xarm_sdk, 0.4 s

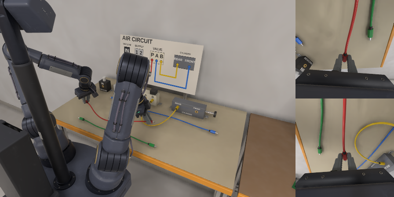R 392 -183 81, 19 -35 -92, 94 34 7, 14. L 391 245 79, 19 35 -92, -94 34 -6, 14. Base. Camera -334 -563 728, 75 40 -53, 47 -89 -1
right.set_servo_cartesian([391.5, -183.4, 81.2, 175.8, 23.2, 108.2])
right.set_gripper_position(112)
left.set_servo_cartesian([390.9, 244.8, 78.6, -176.1, 22.8, -108.3])
left.set_gripper_position(112)
base.move(0.0, 0.0, 0.0)

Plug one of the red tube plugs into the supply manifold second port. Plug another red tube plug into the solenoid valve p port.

right.set_servo_cartesian([417.1, -148.9, 83.7, 172.0, 22.8, 124.3])
right.set_gripper_position(3)
left.set_servo_cartesian([416.2, 236.4, 81.5, -172.0, 22.7, -124.4])
left.set_gripper_position(3)
